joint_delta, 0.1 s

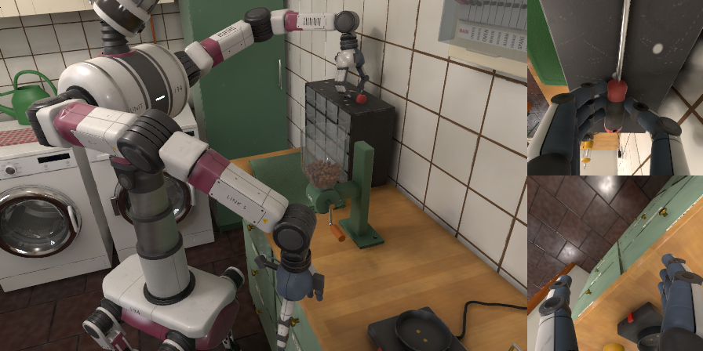R joints 98 8 22 43 -27 -58 -80, 674 -241 964, 0 0 -100, 0 100 0, 126, tips 0 -75 145, 23 74 147, 0 74 147, -23 74 147. L joints 134 64 43 71 -63 -80 -138, 543 547 1204, 18 -14 -97, 72 70 3, 23, tips 0 22 144, 23 -19 147, 0 -19 146, -23 -20 146. Torso joints 338. Camera 920 -774 1640, -43 76 -49, 88 47 -6

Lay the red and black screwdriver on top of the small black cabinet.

L501499500499500498500501t500500500i500499500m500499500r500499500
